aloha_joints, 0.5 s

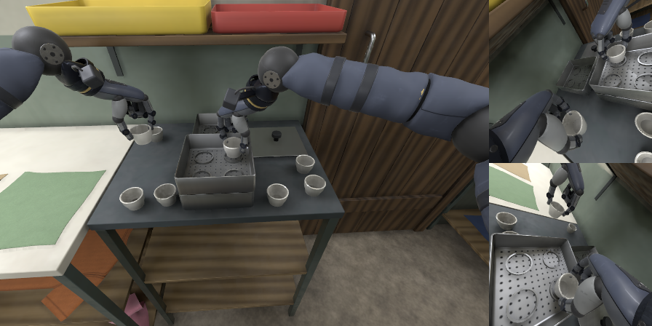R joints 104 22 -92 86 92 -58 19, 586 28 105, 0 0 -100, 67 75 0, 28, tips 15 17 124, 15 74 126, 6 44 64, -10 42 57, -22 41 52. L joints 93 53 -71 87 92 -75 -2, 606 259 133, 0 0 -100, -80 60 0, 27, tips 15 -17 124, 15 -73 126, 6 -45 64, -10 -43 57, -22 -41 52. Torso joints 496. Base. Head 0 40. Camera 136 0 417, 77 0 -64, 0 -100 0
[1.619, 0.932, -1.232, 1.521, 1.609, -1.305, -0.041, 0.28, 0.015, -0.017, 0.124, 0.015, -0.073, 0.126, 0.006, -0.045, 0.064, -0.010, -0.043, 0.057, -0.022, -0.041, 0.052, 1.822, 0.380, -1.612, 1.494, 1.607, -1.019, 0.323, 0.29, 0.015, 0.017, 0.124, 0.015, 0.074, 0.126, 0.006, 0.044, 0.064, -0.010, 0.042, 0.057, -0.022, 0.041, 0.052, 0.496, 0.000, 0.000, 0.000, -0.001, 0.697]

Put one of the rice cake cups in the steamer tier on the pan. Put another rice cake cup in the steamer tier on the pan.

[1.620, 0.933, -1.232, 1.521, 1.610, -1.306, -0.041, 0.12, 0.016, -0.025, 0.123, 0.016, -0.065, 0.124, 0.006, -0.044, 0.063, -0.010, -0.042, 0.056, -0.021, -0.041, 0.052, 1.809, 0.383, -1.628, 1.507, 1.590, -0.997, 0.335, 0.13, 0.016, 0.025, 0.123, 0.016, 0.065, 0.124, 0.006, 0.044, 0.064, -0.010, 0.042, 0.057, -0.021, 0.040, 0.051, 0.496, 0.000, 0.000, 0.000, 0.001, 0.697]
